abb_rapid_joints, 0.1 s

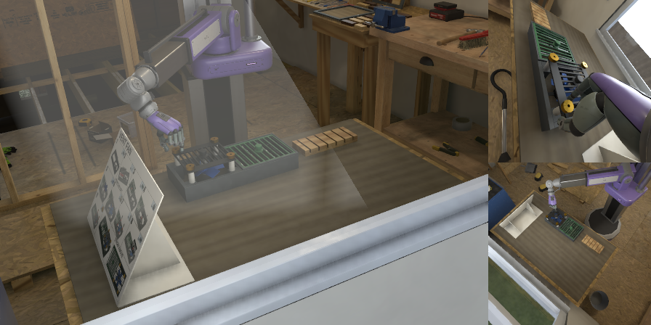R joints 36 86 205 37 -88 -95, 652 -302 121, 1 0 -100, 54 84 0, 19, tips 15 21 122, 15 74 123, 6 36 84, -8 31 78, -18 32 70. Torso joints 691. Base. Camera 2174 -436 870, -85 20 -48, 27 96 -7
MoveAbsJ [36.1,85.9,204.9,37.1,-88.5,-95.4], vmax, fine, tool0;
g_MoveTo 19.2;
Set_thumb [14.7,20.5,122.4];
Set_index [15.1,73.8,123.1];
Set_middle [6.3,35.8,84.4];
Set_ring [-8.3,31.1,78.3];
Set_little [-17.9,31.9,70.1];
Set_torso [690.5];
Set_base [0.0,0.0,0.0];

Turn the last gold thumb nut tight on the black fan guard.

MoveAbsJ [34.9,86.1,245.1,34.6,-100.4,-110.7], vmax, fine, tool0;
g_MoveTo 14.4;
Set_thumb [15.2,26.1,121.4];
Set_index [15.6,66.7,122.6];
Set_middle [6.3,36.4,87.1];
Set_ring [-8.3,31.0,77.8];
Set_little [-17.7,32.2,70.8];
Set_base [-0.1,0.1,0.0];
